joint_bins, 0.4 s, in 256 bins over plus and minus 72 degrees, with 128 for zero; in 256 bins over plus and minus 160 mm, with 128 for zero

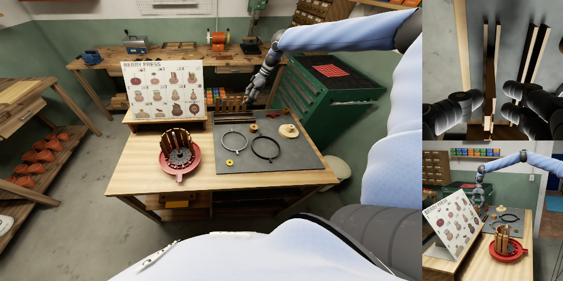R joints 111 48 -126 82 -57 34 -43, 875 -391 998, 1 38 -93, -99 13 4, 23, tips 0 -23 177, 15 22 178, -15 22 178. Torso joints 727. Base. Head -10 50. Camera 133 -22 1538, 63 -11 -77, -18 -98 0

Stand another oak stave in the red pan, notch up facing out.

128 128 128 128 128 128 128 26 128 133 128 128 123 128 128 124 128 128 128 128 128 128 128
